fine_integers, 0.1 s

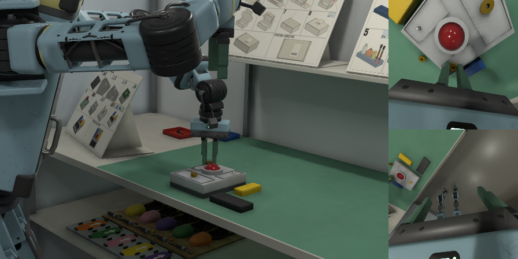R 445 -167 1172, 0 0 -100, 0 -100 0, 110. L 505 263 840, 0 1 -100, -95 30 0, 17. Base. Camera 211 -1503 1362, 13 96 -23, 99 -13 2
44515,-16748,117211,-31403,-2,-31,11000,50469,26309,83958,-18548,25273,70,1748,0,0,0

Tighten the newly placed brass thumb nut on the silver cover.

44525,-16767,117194,-31403,-2,-31,11000,50470,26315,83960,-12132,28897,43,1179,1,20,-1
